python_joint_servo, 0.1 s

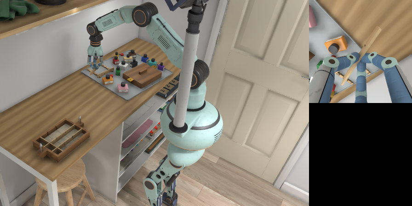R joints -3 47 75 -1 54 -11, 611 26 132, 0 -1 -100, 97 24 0, 0, tips 0 -10 147, 7 5 145, -4 5 145. Torso joints 321. Base. Camera -453 1226 1115, 37 -71 -60, -83 -54 13
arm.servo_j([-0.047, 0.819, 1.310, -0.018, 0.939, -0.190])
arm.gripper.move(0.000)
arm.move_thumb(0.000, -0.010, 0.147)
arm.move_index(0.007, 0.005, 0.145)
arm.move_middle(-0.004, 0.005, 0.145)
torso.move(0.321)
base.move(0.000, 0.000, 0.000)

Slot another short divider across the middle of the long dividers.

arm.servo_j([-0.150, 0.773, 1.405, -0.029, 0.903, -0.237])
arm.gripper.move(0.006)
arm.move_thumb(0.000, 0.008, 0.137)
arm.move_index(-0.010, -0.005, 0.134)
arm.move_middle(0.012, -0.008, 0.132)
